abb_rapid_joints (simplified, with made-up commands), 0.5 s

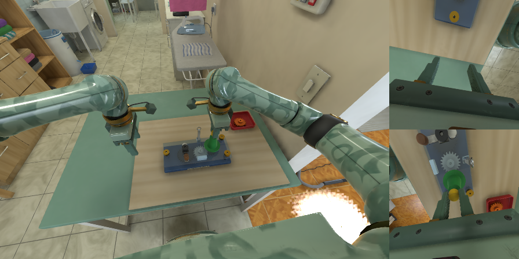R joints 62 32 -60 107 117 -137 27, 443 -146 178, 1 0 -100, 100 -3 1, 21. L joints 86 36 -89 109 117 -108 15, 432 137 192, -1 0 -100, -100 3 1, 60. Torso joints 373. Base. Head -10 51. Camera 129 -14 604, 62 -11 -78, -18 -98 0
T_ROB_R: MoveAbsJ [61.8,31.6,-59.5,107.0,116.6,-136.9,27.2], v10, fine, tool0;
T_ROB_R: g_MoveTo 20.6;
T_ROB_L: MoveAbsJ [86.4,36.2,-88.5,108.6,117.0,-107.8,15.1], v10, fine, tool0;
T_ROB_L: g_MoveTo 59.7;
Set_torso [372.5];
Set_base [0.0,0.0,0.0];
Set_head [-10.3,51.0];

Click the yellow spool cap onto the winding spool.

T_ROB_R: MoveAbsJ [59.6,31.2,-58.9,106.5,113.6,-135.9,25.4], v30, fine, tool0;
T_ROB_R: g_MoveTo 0.7;
Set_base [0.0,-0.1,0.0];
